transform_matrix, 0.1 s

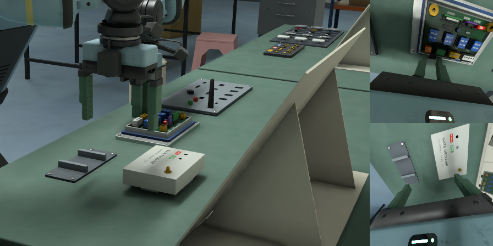R 610 -268 114, 1 0 -100, 100 5 1, 109. L 483 34 30, 0 -1 -100, 5 -100 1, 24. Base. Camera 1104 -1095 412, -39 87 -30, 90 43 5
right matrix: -0.050 0.999 0.010 0.610 0.999 0.050 0.001 -0.268 0.000 0.010 -1.000 0.114; gripper: 0.109
left matrix: 0.999 0.054 0.000 0.483 0.054 -0.998 -0.009 0.034 -0.001 0.009 -1.000 0.030; gripper: 0.024
base: 0.000 0.000 0.000

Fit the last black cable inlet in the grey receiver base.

left matrix: 0.998 0.056 -0.002 0.483 0.056 -0.998 -0.009 0.035 -0.002 0.009 -1.000 0.047
